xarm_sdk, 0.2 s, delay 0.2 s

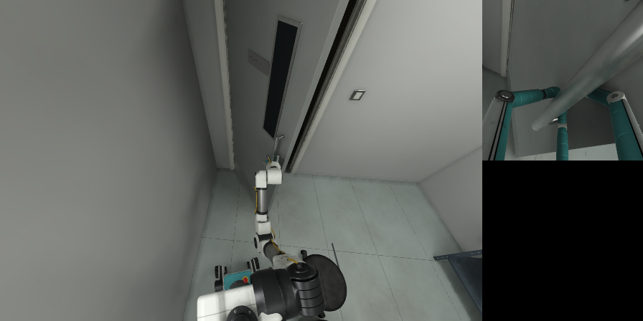R 706 -347 1026, 78 -27 -56, -33 -95 0, 6, tips 0 -10 199, 8 5 200, -8 4 199. Base. Head -10 52. Camera 69 -20 1903, 60 -10 -79, -17 -99 0
arm.set_servo_cartesian([706.4, -346.6, 1026.5, 179.5, -56.2, -18.6])
arm.set_gripper_position(31)
arm.move_thumb(0.0, -10.1, 199.4)
arm.move_index(8.4, 4.6, 199.5)
arm.move_middle(-8.2, 4.0, 199.0)
base.move(0.0, 0.0, 0.0)
head.move(-9.9, 52.1)

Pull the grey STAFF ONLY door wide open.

arm.set_servo_cartesian([687.9, -249.8, 1026.8, 179.6, -56.1, -21.0])
arm.set_gripper_position(29)
arm.move_thumb(0.0, -9.3, 199.6)
arm.move_index(8.6, 4.8, 199.2)
arm.move_middle(-7.4, 2.4, 199.0)
base.move(-0.1, 0.0, 0.0)
head.move(-9.9, 52.0)
